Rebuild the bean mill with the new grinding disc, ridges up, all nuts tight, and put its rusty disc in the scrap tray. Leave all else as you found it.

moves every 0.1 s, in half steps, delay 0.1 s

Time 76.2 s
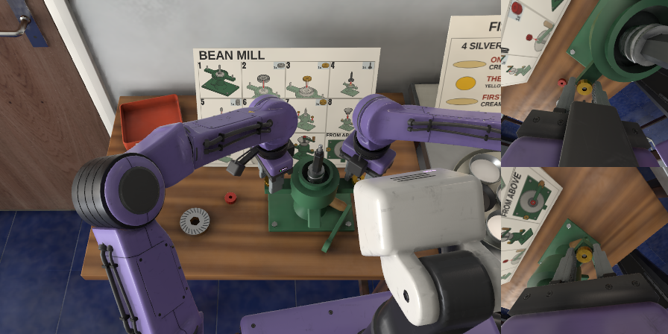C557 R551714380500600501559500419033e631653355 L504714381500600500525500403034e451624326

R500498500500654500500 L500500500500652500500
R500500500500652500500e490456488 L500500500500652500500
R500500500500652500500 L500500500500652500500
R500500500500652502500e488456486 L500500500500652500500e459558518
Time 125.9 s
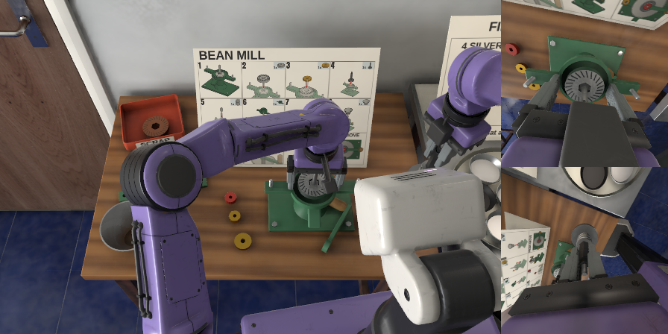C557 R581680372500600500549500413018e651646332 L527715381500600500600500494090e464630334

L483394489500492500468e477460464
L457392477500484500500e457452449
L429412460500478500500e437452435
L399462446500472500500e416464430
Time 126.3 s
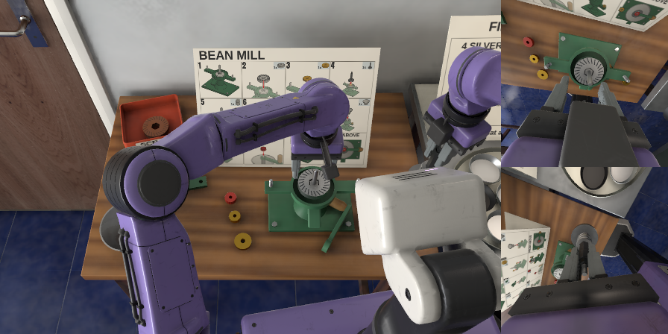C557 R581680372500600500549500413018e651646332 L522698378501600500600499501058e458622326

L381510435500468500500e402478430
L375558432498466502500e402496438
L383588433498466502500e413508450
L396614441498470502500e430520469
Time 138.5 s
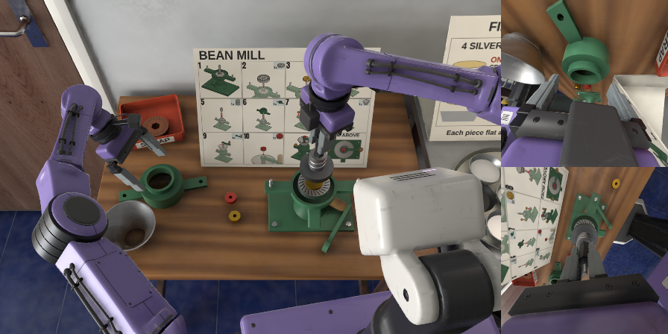C557 R527678381500600500549500413018e607632354 L436725395553582478537500593094e424657328

L522534489
L513522492
hold
hold
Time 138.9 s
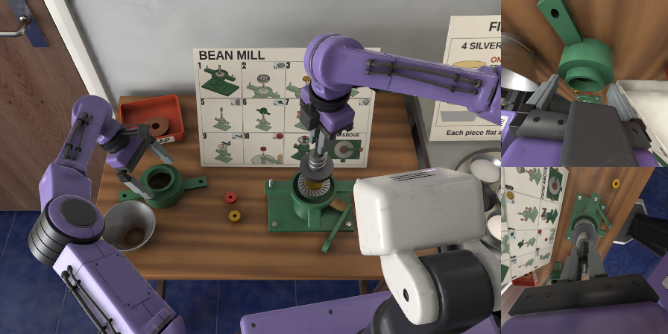C557 R527678381500600500549500413018e607632354 L439730394553582478537500593094e423657327

hold
hold
L500498500500500500460
L500498500500500500460
L502500498500500500460
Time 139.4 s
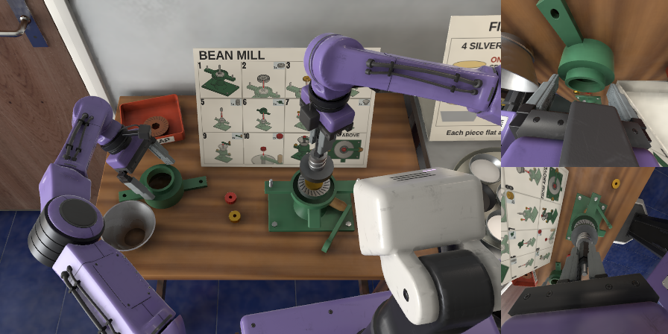C557 R527678381500600500549500413018e607632354 L439730394553582479537500593070e423657327

L502500498500500500460
L502500498500500500490
L500500498500500500490
L500500498500500500490
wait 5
R502496498
R502500498
R502504498
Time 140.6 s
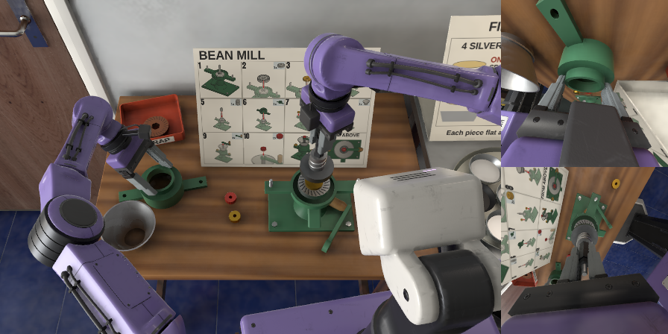C557 R528679381500600500549500413018e607632354 L439730394553582479537500593070e423657327

R500508498
R500508498
R500510498
R500510498
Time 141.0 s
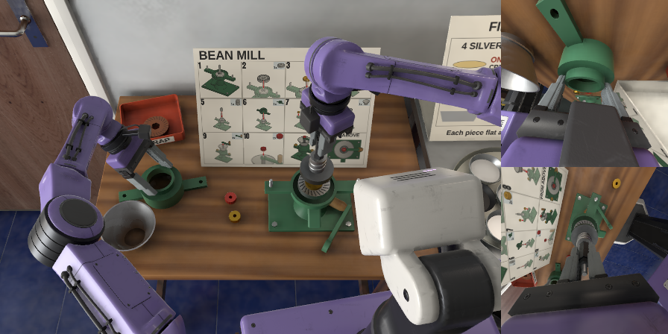C557 R528681381500600500549500413018e607633355 L439730394553582479537500593070e423657327

R500510498
R500510498
R500510498
R500510500
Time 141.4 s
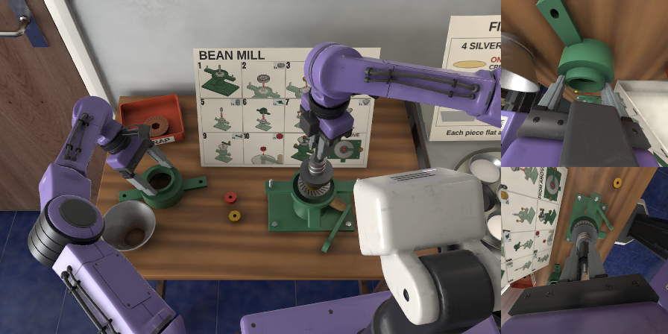C557 R528684381500600500549500413018e608634355 L439730394553582479537500593070e423657327

R500508500
R500508500
R500508498
R500510498
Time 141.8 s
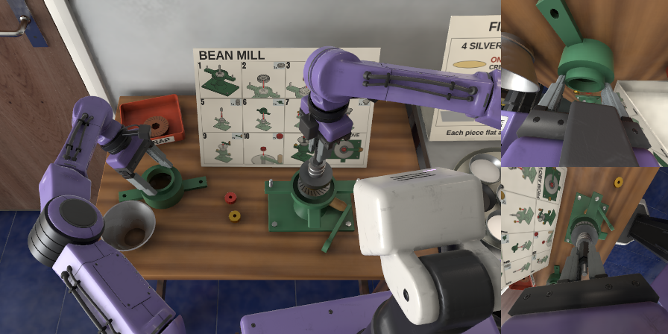C557 R528686381500600500549500413018e608635356 L439730394553582479537500593070e423657327

R500510498
R500510498
R500510498
R500510498
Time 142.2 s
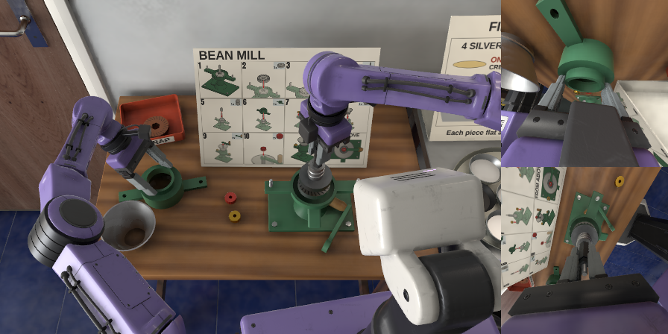C557 R528688381500600500549500413018e608636357 L439730394553582479537500593070e423657327

R500510498
R500510498
R500510500
R500510500
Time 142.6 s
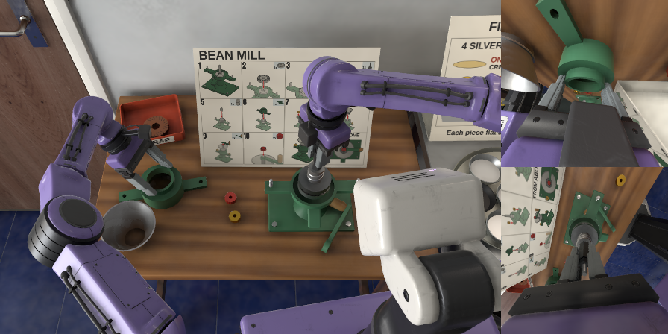C557 R528691381500600500549500413018e608637357 L439730394553582479537500593070e423657327

R500506500
R500502498
hold
hold
hold
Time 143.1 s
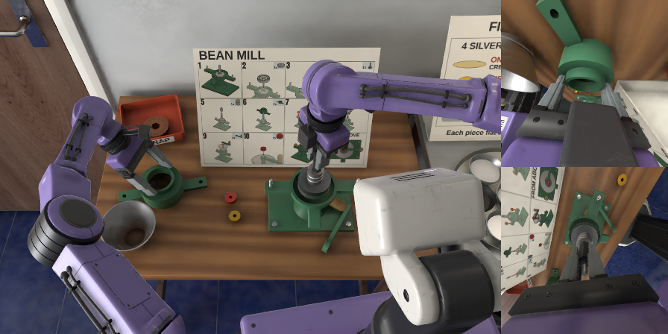C557 R528692381500600500549500413018e608637357 L439730394553582479537500593070e423657327

R500500500500500500526
hold
hold
hold
R500498498
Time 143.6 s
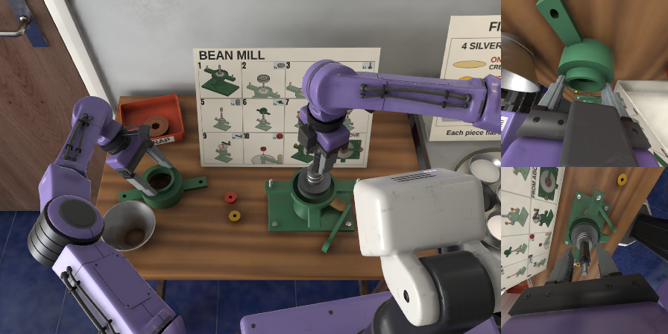C557 R527692381500600500549500413044e608637357 L439730394553582479537500593070e423657327

R500482498
R500458500e499488494
R500422500
R504394501500498500500
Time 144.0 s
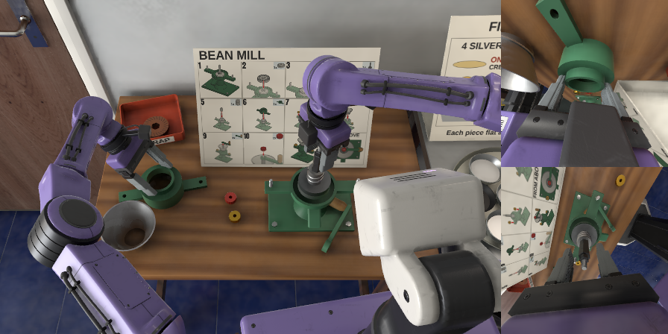C557 R528686381500600500549500413044e608635356 L439730394553582479537500593070e423657327

R515392494500488500500
R530416489500474500500
R558468477498456500500e556510491
R584518471500440500500e587544500 L502496500
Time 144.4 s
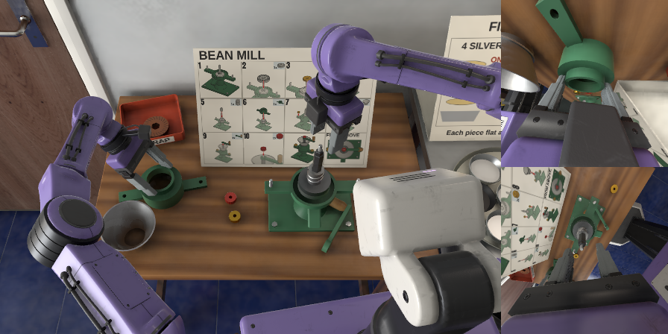C557 R532672379500600500559500419044e611630352 L439730394553582479537500593070e423657327

R601568465498430500500e609572505 L502480500
R605598462500426500500e613590500 L504456501e494484489
R601616461500426500500e608600495 L508418499
R593626462500430500500e600604485 L517386497502502500500
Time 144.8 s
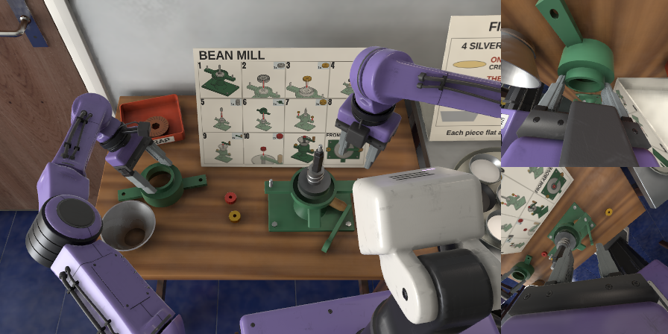C557 R549685373499600500587501450044e629644352 L439725394553582478537501593070e423655326

R587634465500434500500e587606477 L533364493502504498500
R580640466500438498500 L550356492
R571644471500442498500 L569358489500506498500
R561644473500448500500 L583362485500506500500
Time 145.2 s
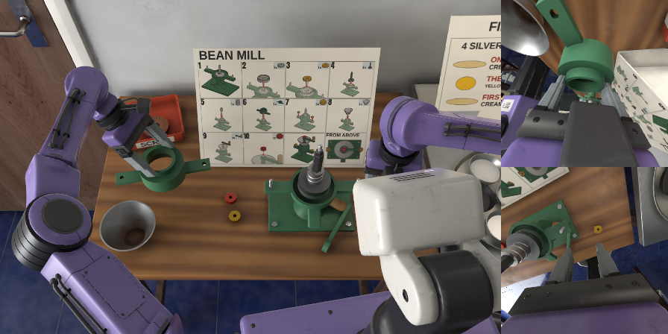C557 R562709368500600500599500486044e644661348 L446702393552582478539500592070e424644322

R548640479500454500500 L596372483500508500500
R535630483500462500500e533568473 L606380482500508500500
R522602489500472500500e515550482 L614388482
R511570496500482500500e507536491 L622396481498508498500
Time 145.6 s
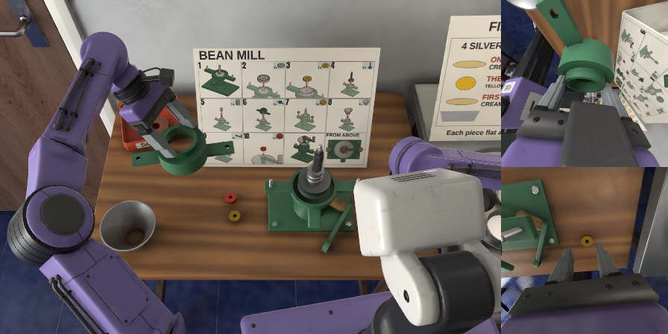C557 R569731365500600499599500510044e650673342 L463682390551583476543500590070e429634319

R504536499 L629404478498508498500
L633412477500508500500e550460506
L637420477500508500500
L641428478500508500500
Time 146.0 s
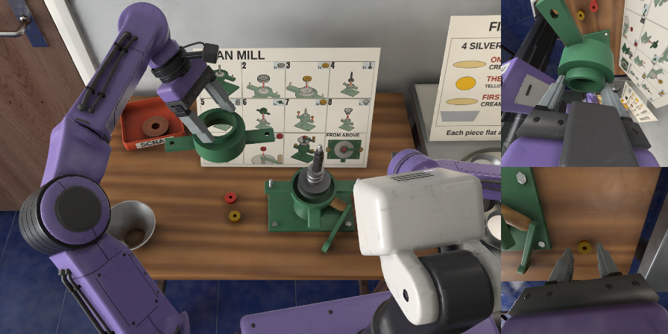C557 R570736365500600500599500514044e650675342 L485667386550583473547501588070e438626320

L645438478500510498500
L649450479500510498500
L651466477500510498500
L647486479500508498500
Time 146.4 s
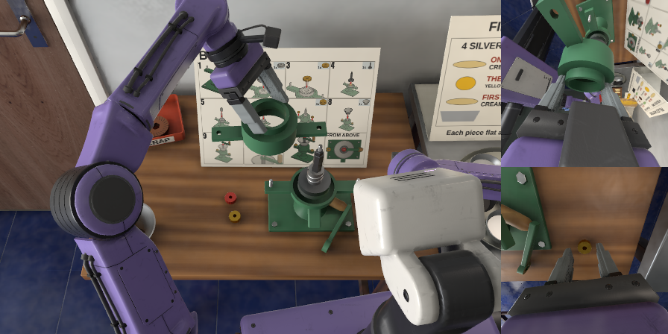C557 R570736365500600500599500514044e650675342 L510658383548582470552500585070e451621322

L622518481500506498500e555500521
L589548486500504498500e535506522
L548576493e509514518
L519594497498502500500e496516515
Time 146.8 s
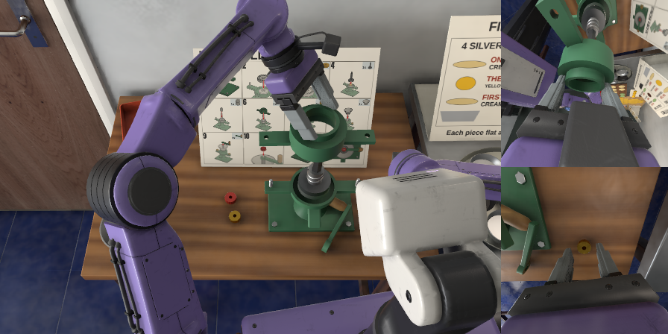C557 R570736365500600500599500514044e650675342 L528664380548582469555500584070e458621325

L502606500
L498608500500500500500
L496608499
L496604499
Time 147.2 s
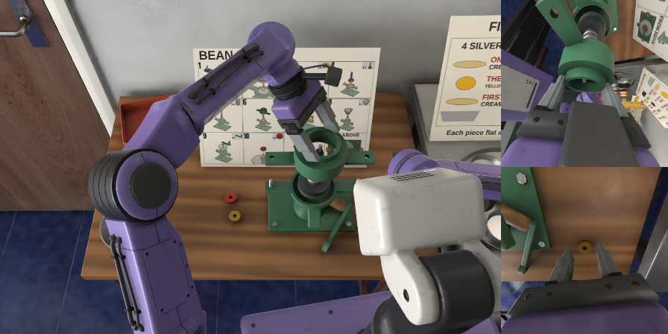C557 R570736365500600500599500514044e650675342 L529682380548582468555500584070e457625328

L494590499
L496568501
L496538499
L498516500
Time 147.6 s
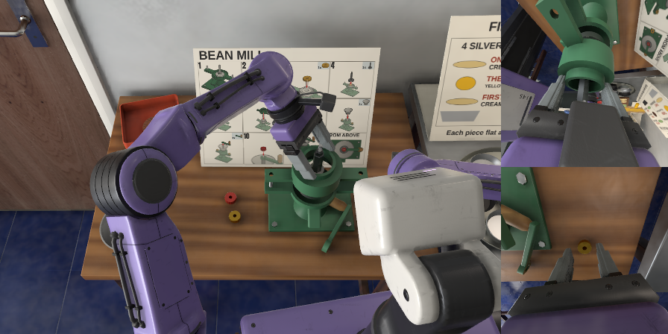C557 R570736365500600500599500514044e650675342 L529696380548582468555500584070e456628331

hold
hold
hold
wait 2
R498516500
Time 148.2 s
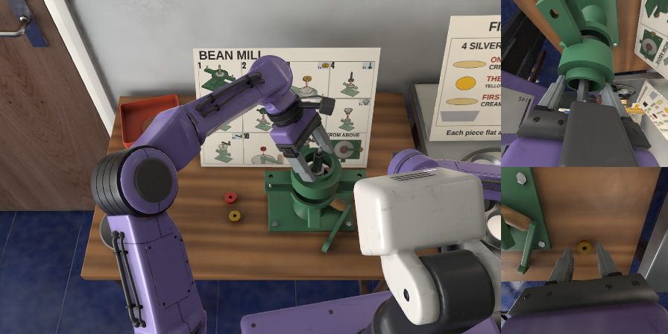C557 R570736365500600500599500514044e650675342 L529696380548582468555500584070e456628331

R498532500
R500540500
R500536498
R500522498
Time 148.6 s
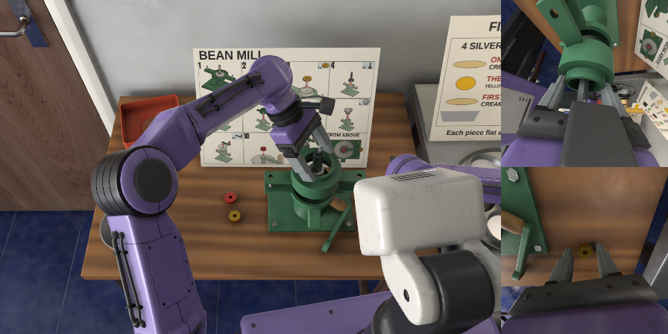C557 R570741365500600500599500514044e650677342 L529696380548582468555500584070e456628331

hold
hold
R500500500
R500500500500498500460
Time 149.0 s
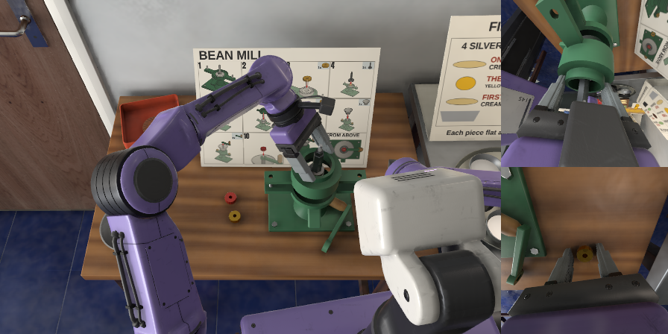C557 R570743365500600500599500514044e650678342 L529696380548582469555500584070e456628331

R500500500500498500460
R500500498500500500473
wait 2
R500498500
hold
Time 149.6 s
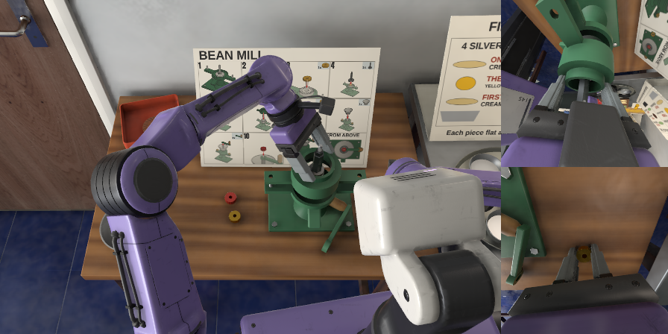C557 R570743365500600500599500514026e650678342 L529696380548582468555500584070e456628331

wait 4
L500500500
L500504500
L498508498
L498510498
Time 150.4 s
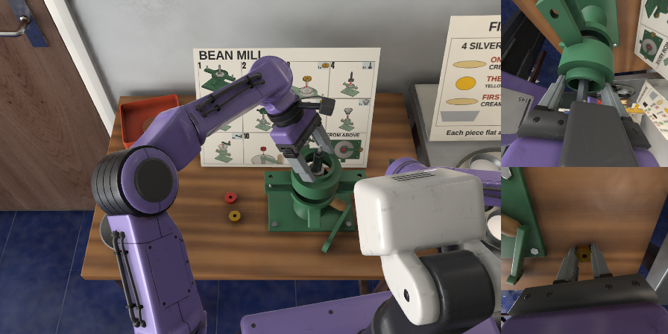C557 R570743365500600500599500514026e650678342 L529697380548582469555500584070e456628331

L498512498
L498512500
L500512500
L500512500
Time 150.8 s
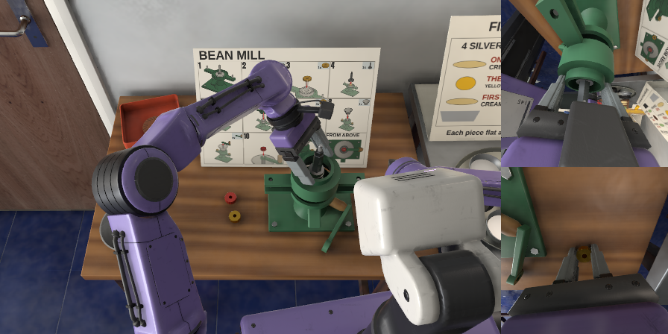C557 R570743365500600500599500514026e650678342 L529700380548582468555500584070e456629332

L500512500
L498512500
L500510500
L500510500
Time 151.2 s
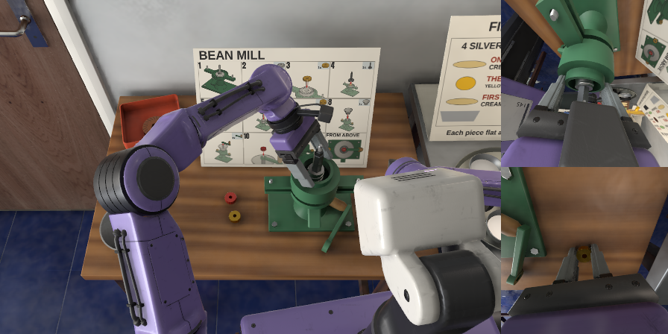C557 R570743365500600500599500514026e650678342 L529702380547582468555500584070e456630333

L500510500
L500510500
hold
L498502500
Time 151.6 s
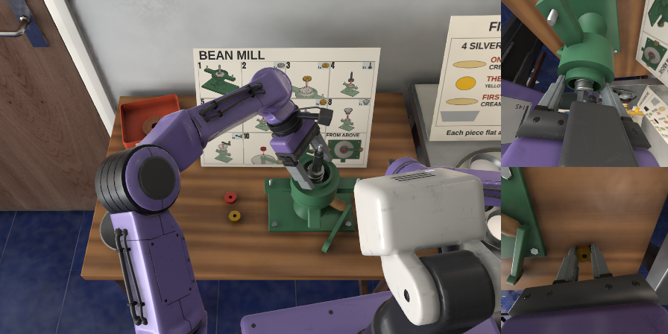C557 R570743365500600500599500514026e650678342 L529704380548582468555500583070e456630333

hold
L498502500498500500500
hold
hold
hold
L500498500500500500500
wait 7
R500482500500498500500 L500498500500500500524
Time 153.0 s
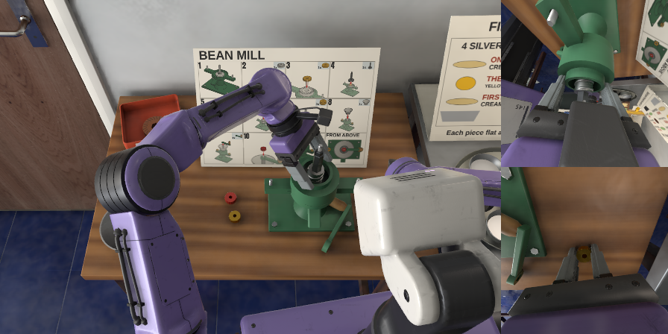C557 R570743365500600500599500514026e650678342 L529704380548582468555500583070e456631333

R500460500500494500500 L498498500
R497424504500478500500 L491488505
R494398509500462500500 L482476509
R482376522500440500500e481456519 L469462515502500502500
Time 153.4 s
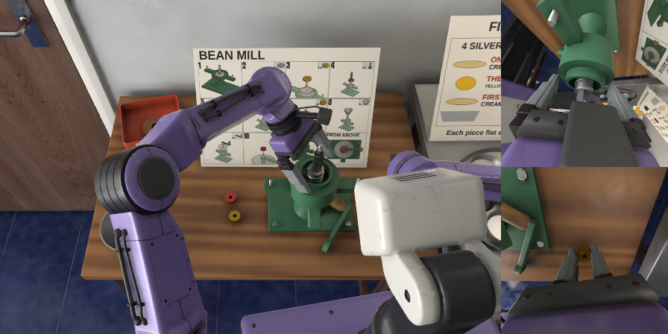C557 R569733366499600500597501524026e650673342 L528702381548582468555500583094e456630333

R468366533500424498500e464456537 L455456515505504505500
R448372548500404498500e443462556 L426468507514508514500
R430388556500390500500e423468567 L398488494525514524460
R420422558498386500500e416482568 L369514481533520532460
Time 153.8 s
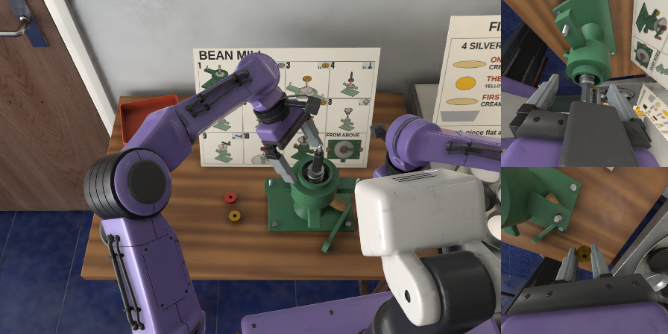C557 R562711373500600500573500569026e642667350 L517697382541587473558498581082e452626328

R421454552500394500500e420502560 L359536472537524536462
R444494536500422500500 L357558467535524538500
R466520521502454502500 L368578467531524537500
R489524508500480502500 L394602469527520535500e476490470
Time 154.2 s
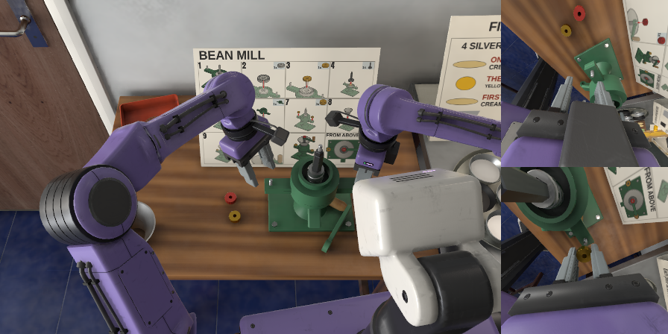C557 R552707380501600499530500595026e631668358 L493705377519597488569495572044e444619317

R497514504 L421622473522518530500e492502497
R500504502500498500500 L452632480517514523500e512512524
L476630488511512518500e530518543
L493604495508508513500e534518544
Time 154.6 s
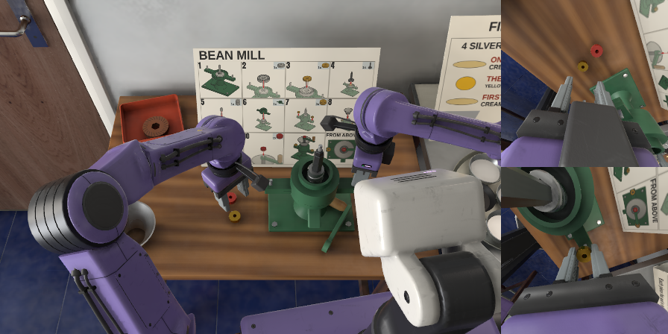C557 R551709380500600499527500596026e631669358 L482726374504600497576499565044e445621319

L500574498507506509500
L502540498
hold
hold
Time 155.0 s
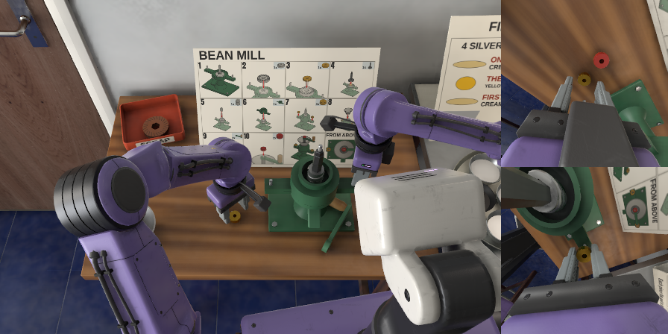C557 R551709380500600499527500596026e631669358 L482736374500600500577500563044e448623323

hold
hold
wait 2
L500516500
L500532502
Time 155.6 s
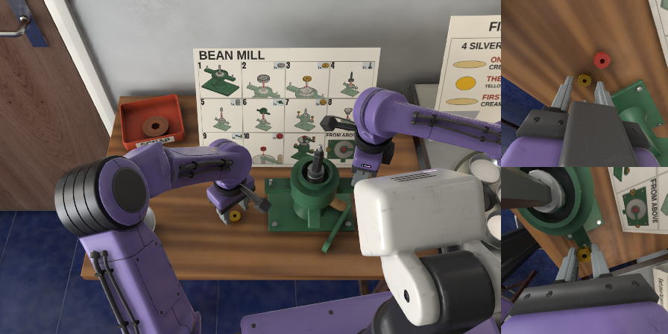C557 R551709380500600499527500596026e631669358 L482736374500600500578500563044e449623323

L500542502
R500500500 L500536502
L500522500
hold
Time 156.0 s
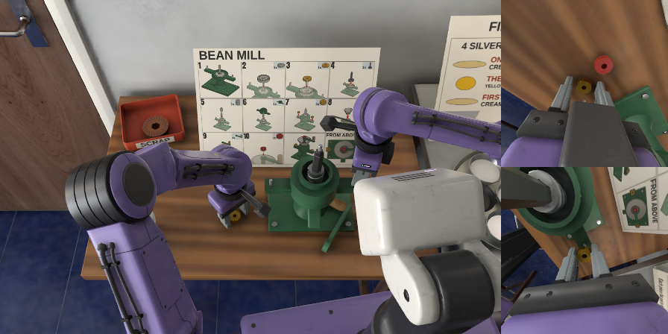C557 R551709380500600499527501596026e631669358 L482742374500600500578500563044e450626327

hold
hold
L500500500500500500460
L500500500500500500460
L500500500500500500467
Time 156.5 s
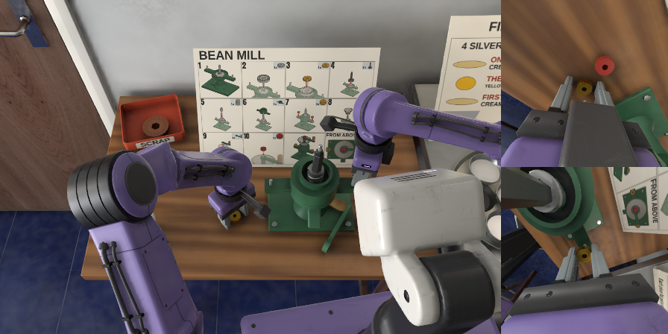C557 R551709380500600499527500596026e631669358 L482743374500600500578500563027e450626327

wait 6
L500502502
hold
hold
hold
L500482500
L502460500500498500500
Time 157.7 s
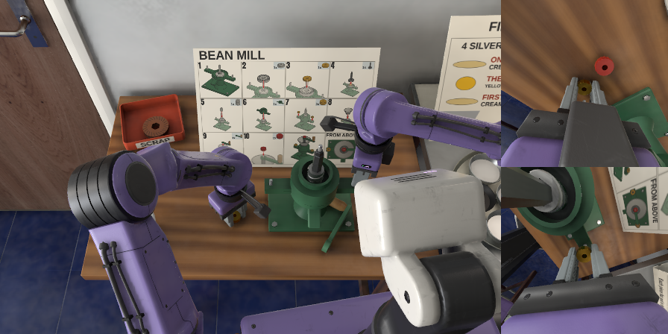C557 R551709380500600499527500596026e631669358 L482743374500600500578500563026e450626327

L506422501500494500500e488468462
L512394502500492500500e488460449
L523370508500488500500e497456445
L539362512500484500500e514456450
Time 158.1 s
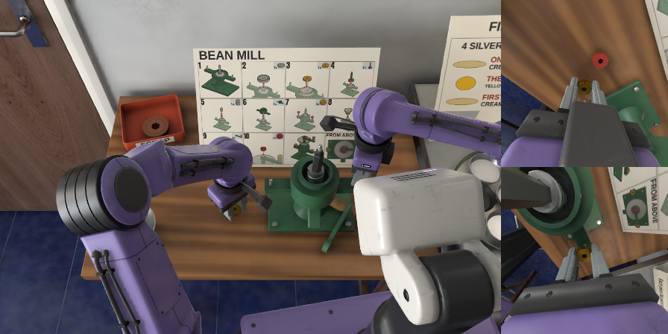C557 R551709380500600499527501596026e631669358 L484730375500600500575499566026e449619319

L564366520498480502500e536460465
L581382525498478502500
L591418529498478500500
L585460528500480500500
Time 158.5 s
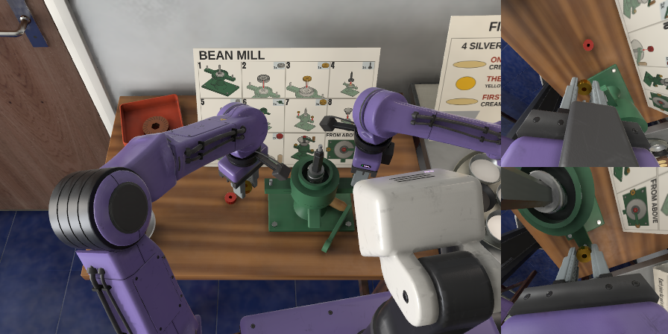C557 R551709380500600499527500596026e631669358 L494708378499600500567500574026e457613315

L560504520500484498500
L533530511
L512530504
L502516500500498500500
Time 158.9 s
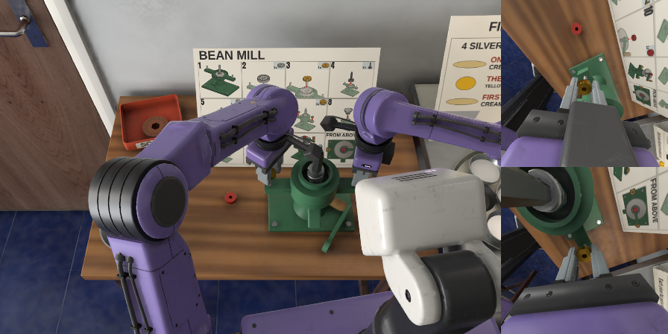C557 R551709380500600499527500596026e631669358 L504708381500600500561500579026e463615319

hold
hold
hold
hold
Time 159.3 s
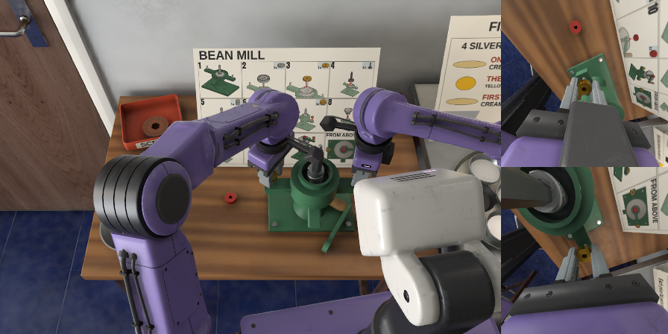C557 R551709380500600499527500596026e631669358 L504709381500600500560500580026e464615319

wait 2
R500500500 L500502498
R500504500 L500504498
R500508500 L498508500
R500512500 L498512500
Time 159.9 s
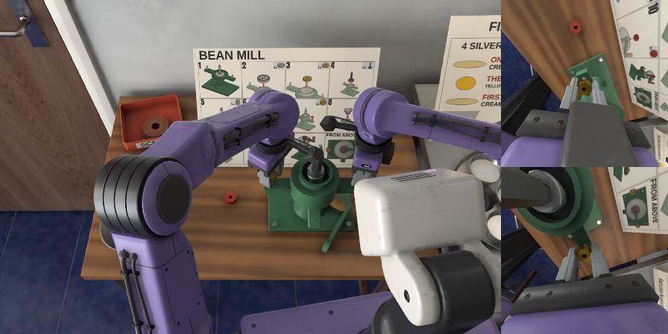C557 R551709380500600499527500596026e631670358 L504710381500600500560500580026e464615319

R500514500 L500514500
R500514500 L500514500
R500514500 L500514500
R500512500 L500512500e495506507
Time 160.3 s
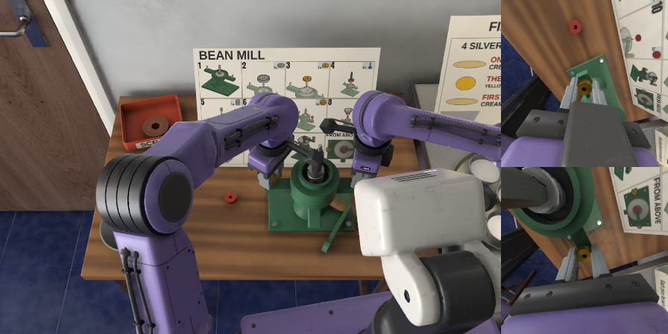C557 R551712380500600499527500596026e631671358 L504712381500600499560501580026e464615320

L500508500
R500504500 L500504500
hold
hold
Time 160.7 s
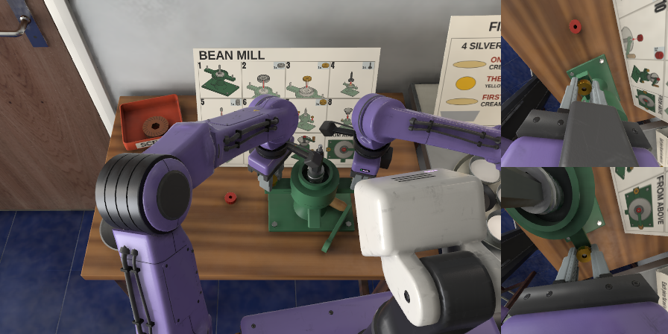C557 R552713380500600500527500596026e631672358 L504713381500600500560500580026e464616321

R498500500500550500500 L500504500500550500500
R498500500500600500500e505474497 L500504500500600500500
R498500500500638500500 L500504500500640500500e435540526
R498500500500650500500 L500504500500650500500
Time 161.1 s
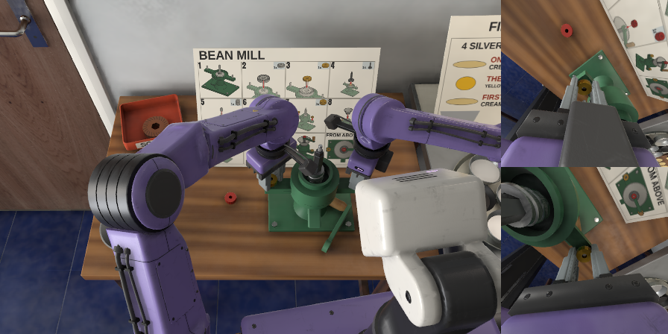C557 R551713380500600500566500575026e631668358 L504713381500600500589500546026e458619323

R498500500500652500500 L500504500498652500500
R500500500500652500500e501456492 L500504500498654500500e439554527
R500500500500652500500 L500504500498654500500
R500500500500652498500e497462493 L498504500498654500500e445562526
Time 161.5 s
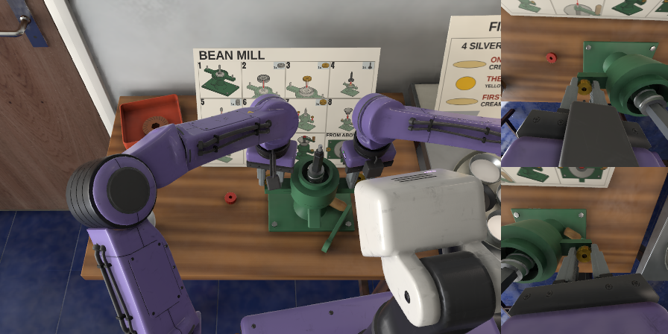C557 R551713380500600500600500495026e632660357 L504713381499600500592500460026e448627327

R500500500500652498500 L498504500498654500500
R500500500500652498500 L498504500498654500500e456562521
R500500500500652498500 L498504500498654500500
R500500500498652498500e491456491 L498504500498654500500e467562519
